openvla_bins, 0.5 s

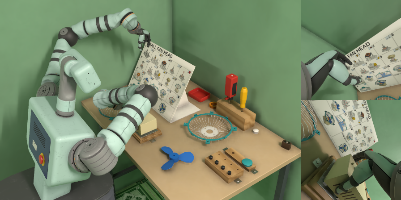R -57 73 1627, 48 78 40, 76 -59 26, 81, tips 12 -11 103, 18 89 104, 3 87 106. L -28 -260 1704, 5 84 53, -61 45 -65, 28, tips 13 -11 104, 12 -68 105, 5 -37 62. Base. Camera 1006, -5 -84 -54

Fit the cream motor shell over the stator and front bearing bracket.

128 135 133 128 128 128 229 128 128 128 128 128 128 128 128 128 128 128 128 128 128 128 90 128 128 128 128 128 128 128 128 128 128 128 128
